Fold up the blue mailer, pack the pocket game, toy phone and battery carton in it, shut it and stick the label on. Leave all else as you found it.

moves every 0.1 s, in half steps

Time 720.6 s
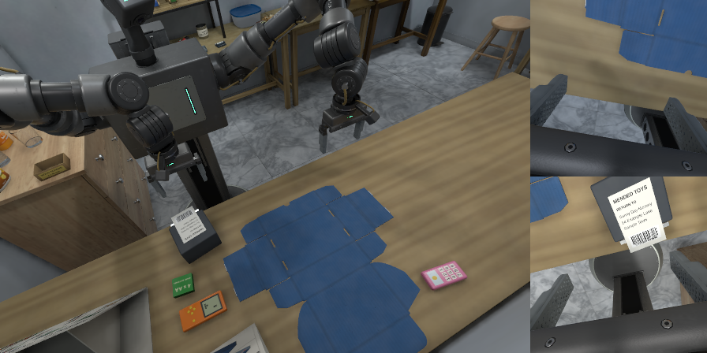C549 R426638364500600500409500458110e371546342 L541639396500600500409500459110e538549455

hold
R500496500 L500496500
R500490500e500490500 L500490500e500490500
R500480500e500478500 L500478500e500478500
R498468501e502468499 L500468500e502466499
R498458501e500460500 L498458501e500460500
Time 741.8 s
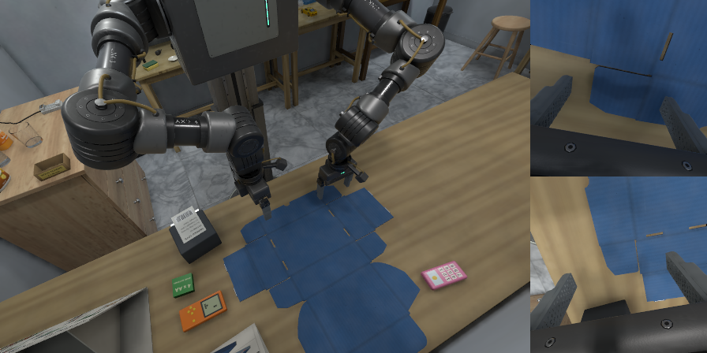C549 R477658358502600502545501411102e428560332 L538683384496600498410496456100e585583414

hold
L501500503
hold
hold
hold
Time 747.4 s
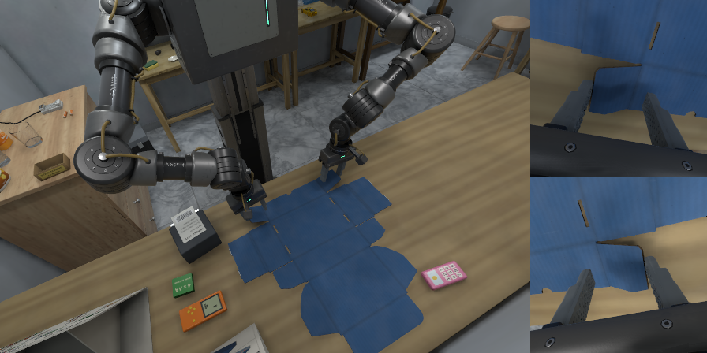C549 R473679365516598507412518456057e410586337 L537679397485599492412483456057e597583426

R537478520515500474500 L457478479488502530500
R544494524515500474487 L450496474488500530486
R550506524514500476500 L449510473490500526500
R554520526514500480500 L449524473491500522500e491534509
R558532528512500484500 L449534473493500519500
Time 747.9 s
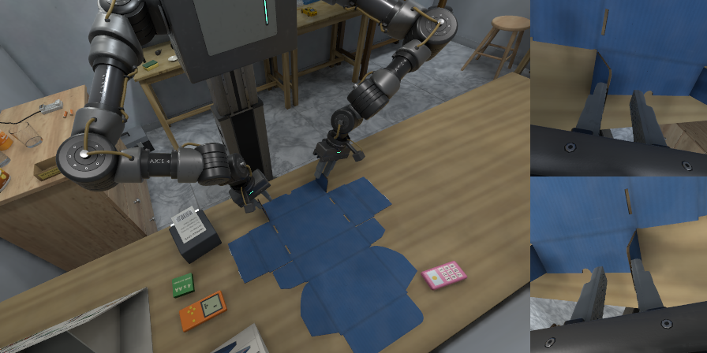C549 R482671370534593516417537458029e405585338 L526671392467593483417463459027e600583430

R552542525509500486500 L456542476493500514500
R544552524505502489500 L453538473493500514500
R545530522504502487500 L456526476492500512500
R532532520e521528517 L460532485
R523536516e524522514 L473536491
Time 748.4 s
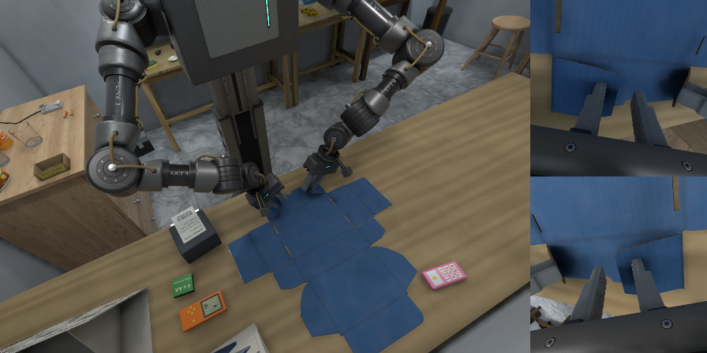C549 R493681375542588521421547461031e409596342 L516681386458588479421453461030e594593430

R514532507 L486532493
R510522503 L495524496
R504510500
L497504501
hold
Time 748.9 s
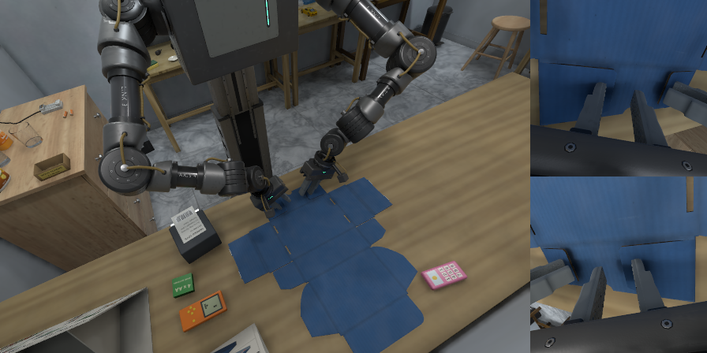C549 R496686376542588520421547461030e412598344 L514686385458588479421453461030e591596429

hold
hold
hold
hold
R508472455493500514511 L532472466509500486512e494458457
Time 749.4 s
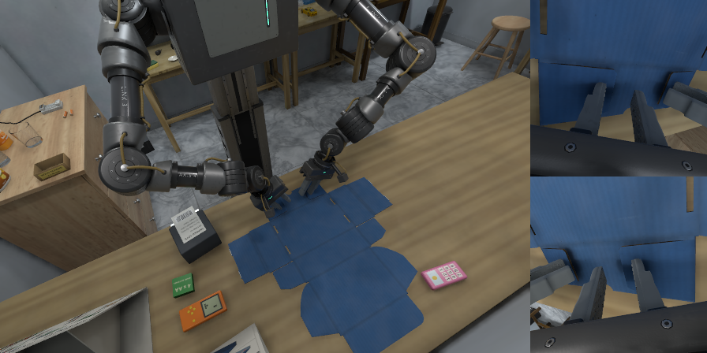C549 R496686376542588520421547461030e412598344 L514686385458588479421453461030e591596429

R514444407486498529529 L570444434516500472530e486418422
R512448361483500534500 L606448409517498466500e482406418
R495484349486500533540 L623484415517498468540
R488512345486500529526 L629512416516500472500
R487528352487500527532 L623528420513500473532
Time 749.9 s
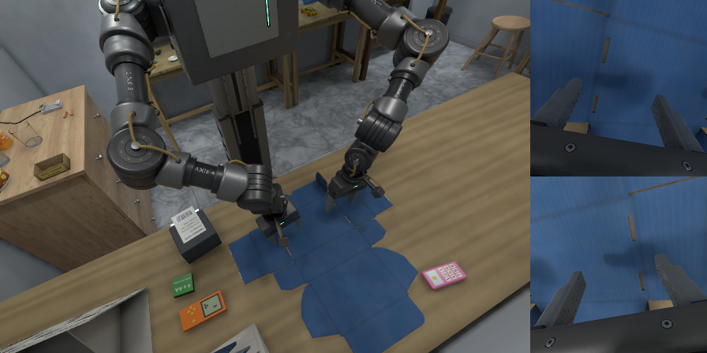C549 R496680341516598508412519456086e429583338 L542680364483598492412482456086e586580413

R491536371490500522500e584488519 L607536430510500478500
R495536386489500517500e592494527 L595538437509500482500e428502452
R496532403490500515500e589504536 L582532446505500485500e423508456
R497518441 L550518466503500488500e444508473
hold
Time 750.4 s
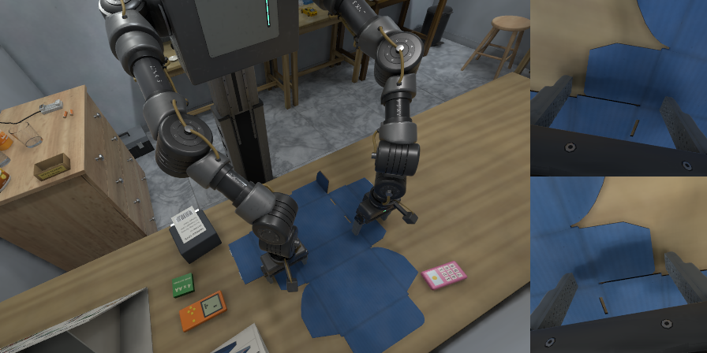C549 R495688319504600503411505456100e449583345 L561688351495600499411495455100e570581403

L502500501499500497500
L497498501
hold
L501500498
hold
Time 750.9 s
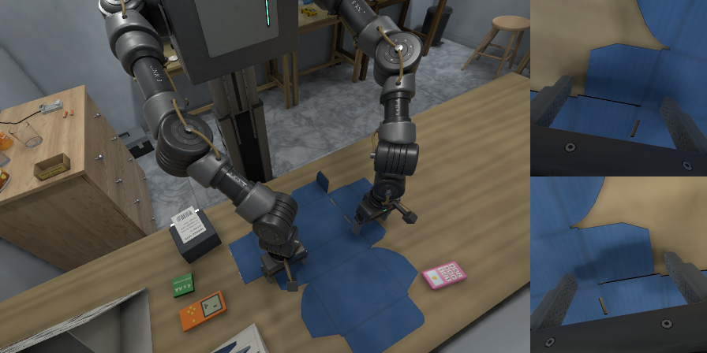C549 R495687319504600502411505455100e449583345 L561687351496600498411496455100e569581402

R500502500 L500502500
R503512499 L499514497
R509522500 L497522492
R514518502 L491518491
R515508505 L487506489
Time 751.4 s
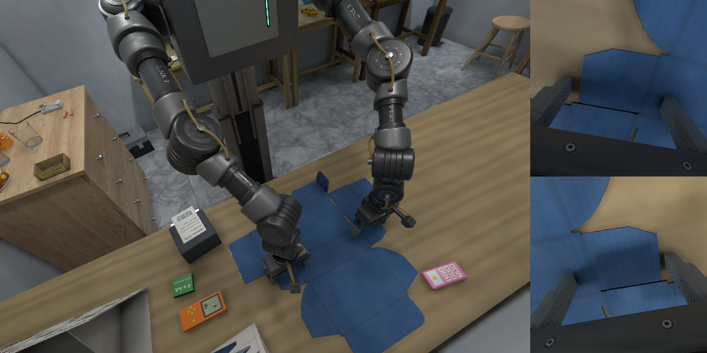C549 R496690319504600502410504456100e453586348 L560690350496600498411496455100e565584402

R513502506 L486502493
R508500506 L489502495
R507496503 L493498497
R505490503501502498490 L495492497499502502489
R504478502503502493500 L496478498496502509500
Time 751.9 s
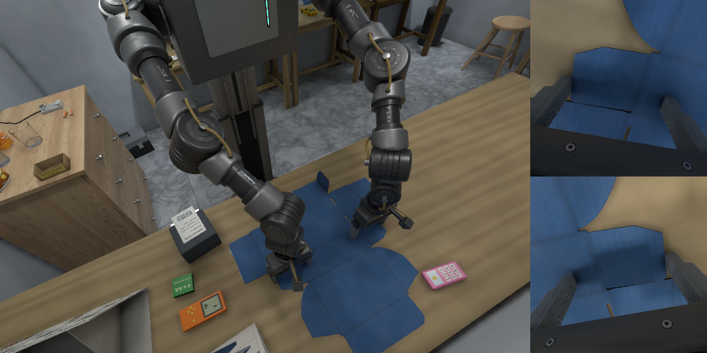C549 R498690319504600502410504456100e455585349 L559690349497600498410496456101e563584401

R501466503507500486472 L497464501493500514471
R504456502510498480500 L496454498490500520500
R509450504511498477460 L488450497489500523474
R514452507512500475460 L484452492488500525500
R523460513511500472460 L477460489487500527480
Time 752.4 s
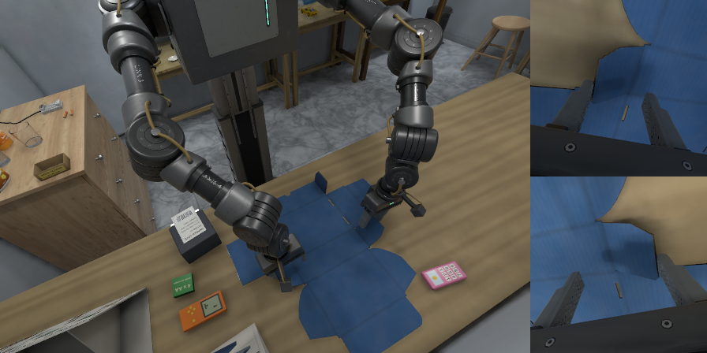C549 R496678319519598509412521457076e439579339 L559678350481598490413479456050e580578407

R535474519508498470460 L469474485482502523500e542492527
R548492525503498470461 L459490480478502518487e533504527
R557510530500498471500 L453504477478502514500
R559526530499498475500e481532507 L448520475481502513500
R551538527499498479500e490534511 L444532473483502512500
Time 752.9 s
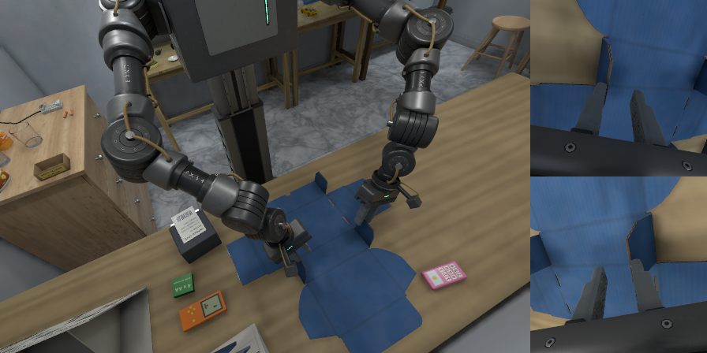C549 R507673325538592507419538455030e430579337 L550671345470592473415462463028e588576413

R542544523502498483500 L442544472488502512500
R548530516503498484500 L450560476490502511500
R543530516505500489500 L455546474492502512500
R536532517507500495500 L469534485500500509500
R527534518509500500500 L477532493507500508500
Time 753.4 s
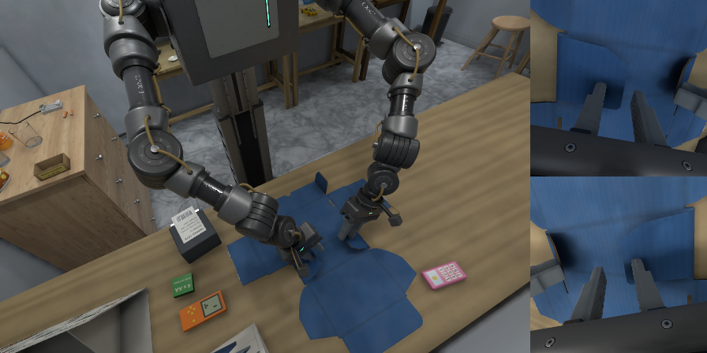C549 R517682329547588512423547456030e434588341 L538682340462588471419453466030e580586411

R516530508509500504500 L487528496511500505500
R508522502509500504500 L494520495509500504500
R504510497505500503500 L498512495
hold
R500504500 L500502500
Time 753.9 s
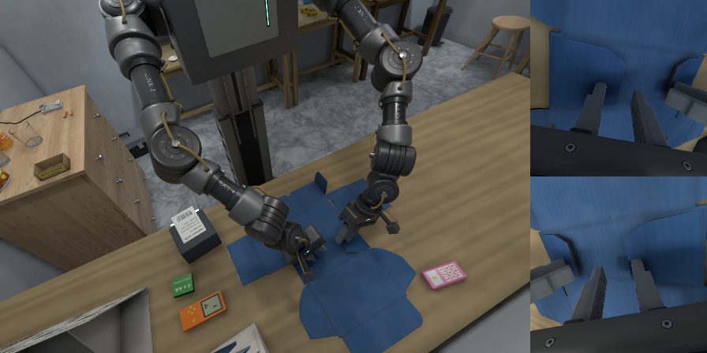C549 R519685330544588516422547459030e443590345 L537686339460588475420453463030e572589408

hold
hold
hold
hold
R486472520499496502503 L485470522498514495507
R468442538496490505516 L469444541495530491520
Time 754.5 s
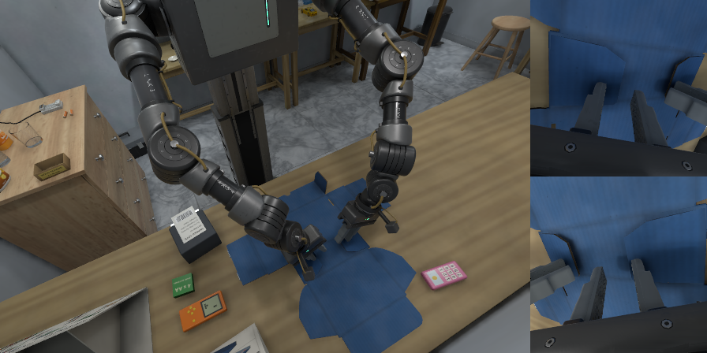C549 R518684331543589517422546458030e440589344 L536684340460589476418454466030e575588409

R450434540489478508500e437446456 L465446541489546486500e534446494
R433452537482464514518 L465472532488558483525
R426466529480458519500 L467490522487564480500
R426474524479454521513 L470498516488566479513
R430476521480454519500 L472498516488566479500
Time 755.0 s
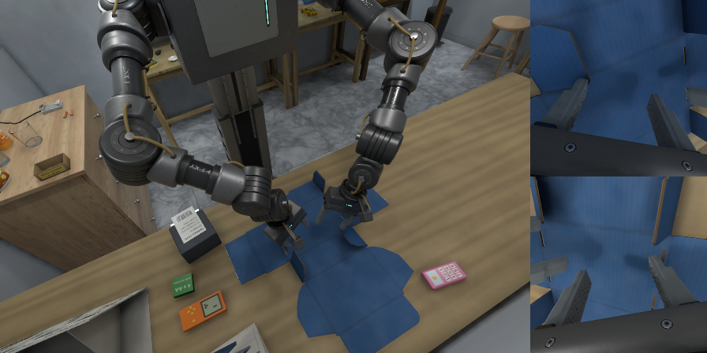C549 R502672340528595513434529431072e429576336 L528677348465592485407467515075e576577404

R433476528481454520511 L472498516487564480512
R437478534482454518500 L472498517487564480500e462468468
R445482540484452515509 L472498517487564480513
R454488544488450512500e513470495 L474500516488564479500
R462492551489448510508 L472510516488564479511
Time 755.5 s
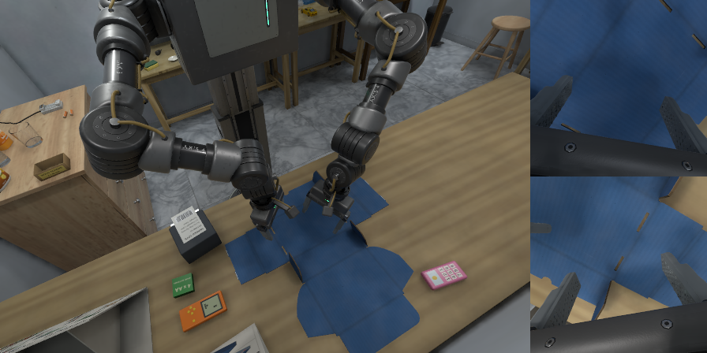C549 R488667349511599507466510407092e428568333 L521677352476597492427487567100e566570397

R467494555490448511500 L474530512487560480500e454518485
R470496557491450509510 L478552514490552484500e458544495
R473502556494450508500 L487558509494534490500e469554505
R475512552494448508500 L494550504e480550510
R479534543495448506500 L500534500
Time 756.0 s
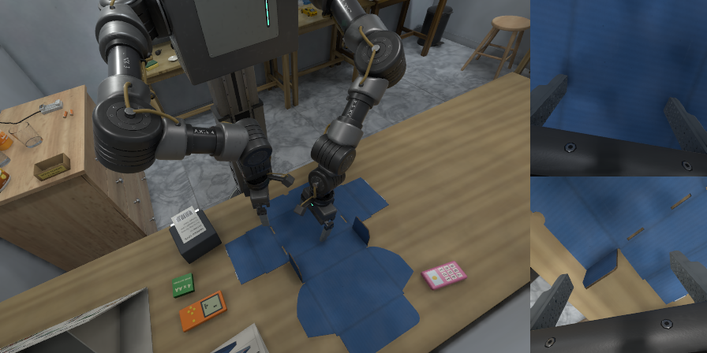C549 R480667362502600502510501401110e435565334 L516688354484598492456500590110e557578396

R485556531496450503500 L500520500
R493572514499456502500 L502514501
R501572498499464502500 L499516502
R505550489500478500500
R507520486
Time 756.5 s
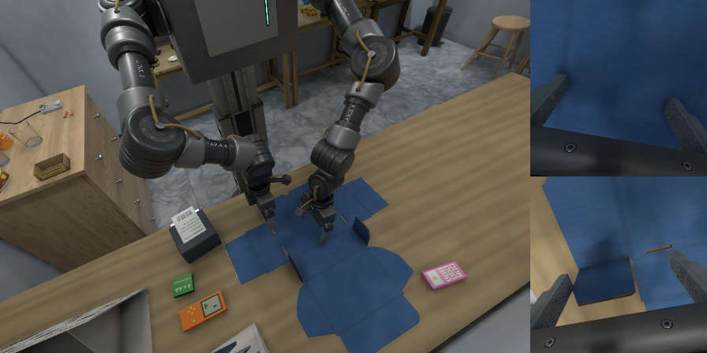C549 R479682366500600500544500410110e439576338 L516690354484598492456500590110e556580397

R506494483
R510478480
R513468473
R516466468e504464491
R520466459
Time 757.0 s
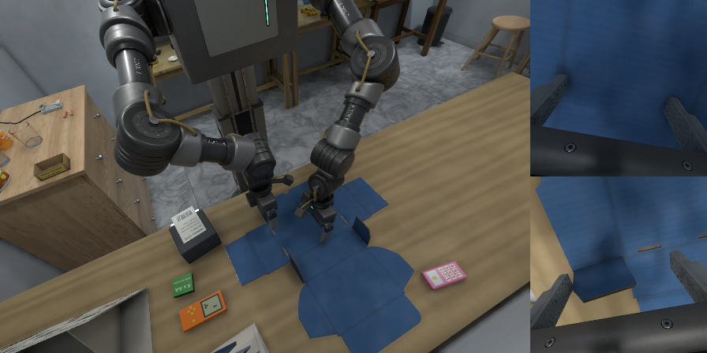C549 R480678362500600501544501410110e438571336 L516690354485598492455500589110e556580396

R524470454
R527474449
R527480444496500498490
R527490444
R524500450496500498480
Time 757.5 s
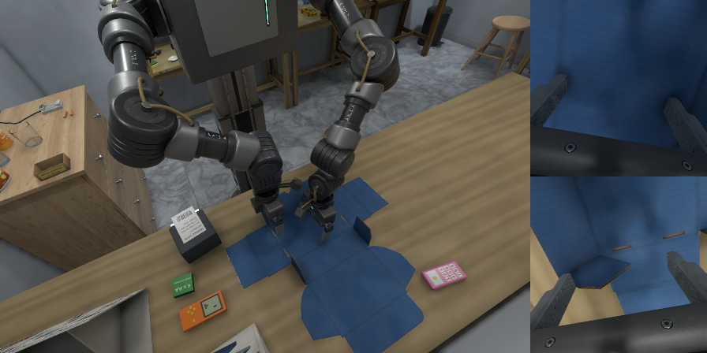C549 R486671352499600502545502411101e440565335 L516690354485598492455500589110e556581397

R523510453
R517518460496502498479
R514522467
R513522473
R510520478
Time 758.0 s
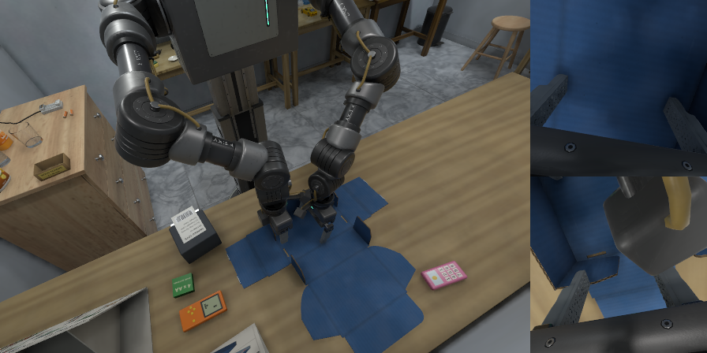C549 R490673344499600501544502410070e443566336 L516690354485598492455500589110e556580397

R509518482
hold
hold
hold
L496466503502500501500
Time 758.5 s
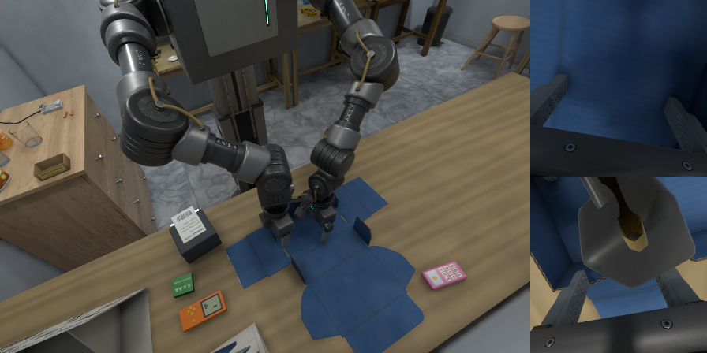C549 R490674342498600502545503411071e444567337 L516690354485598492455500589110e556581396

L494416504502496501500
L494380499500494500500
L488388512500496500500e534416490
L475440537500498500500
L465506559
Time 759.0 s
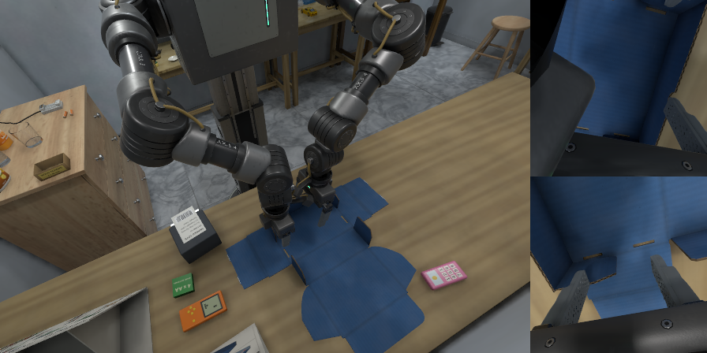C549 R491674342498600502545503411070e444567337 L513668358485598491452501588110e564565395

L476570544
L494602513
L507592490
L509562482e477540507
L508534484e482516500
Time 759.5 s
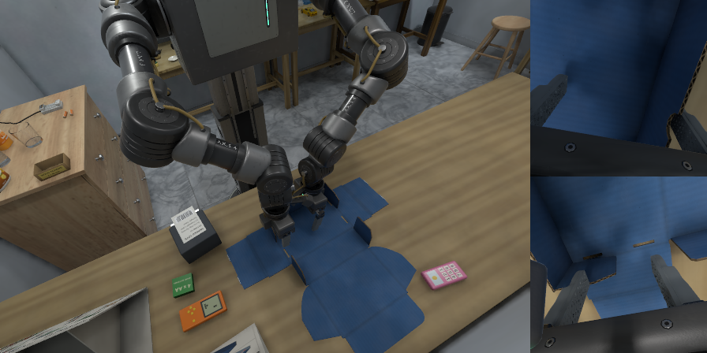C549 R491674342498600502545503411071e444567337 L511686363485598492452500588110e560579397

L505518489
L503512495
L502514496
L501516498
R506508487495500496515 L502516496
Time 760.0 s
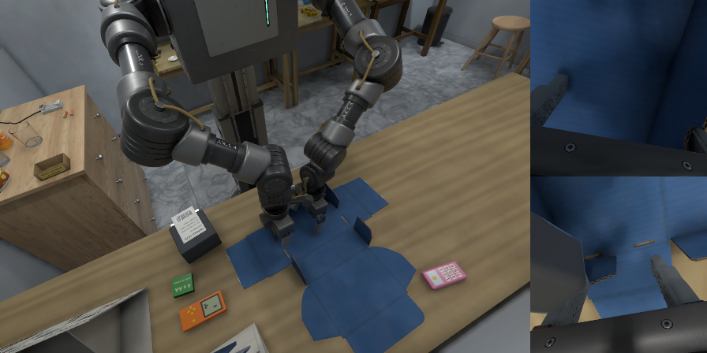C549 R491674342498600502545503410070e444567337 L511690361485598491452501588110e558581397

R519486460495498496500e507482499
R533466427495498497539e521466502 L501514498
R548474401496496498500e540480513
R552500392498496499500e561510530
R537548424e556554540 L501512498
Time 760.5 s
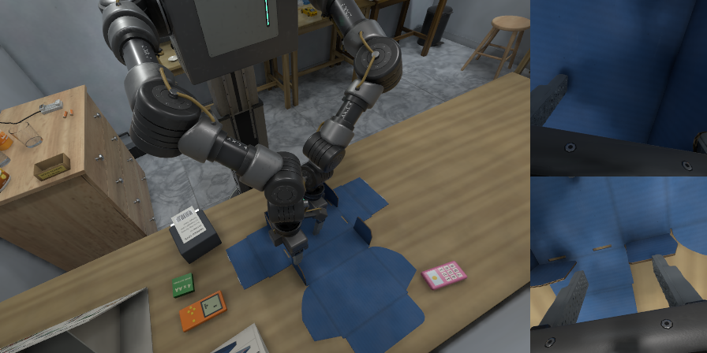C549 R499670324500600500547501412081e452564340 L511690361486598489452503588110e558581397

R514588471498498499500e537586542
R496582505
R492540512
R495502511
R495486515
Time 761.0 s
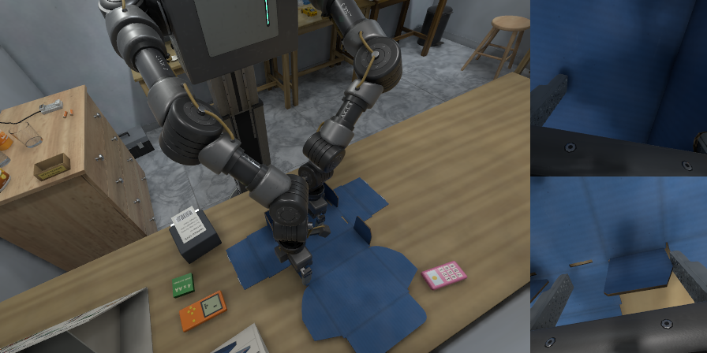C549 R500682322500600499548499412110e456575345 L511690361486598490452503588110e558581397

R490476522
R482472527
R479470534
R475474541
R474478550
